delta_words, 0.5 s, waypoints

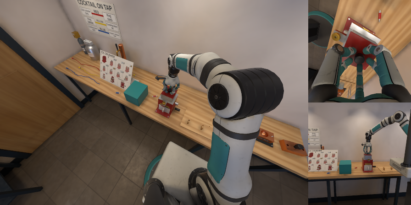R 119 594 511, 0 100 2, 82 -2 58, 39, tips 0 -28 146, 26 -8 147, 16 22 146, -16 22 147, -26 -9 147. Base. Camera 839, 0 83 55, 100 0 0

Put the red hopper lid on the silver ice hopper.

R up 34 close 1t500501500i500500500m500500500r500500500l500500500 B500500500
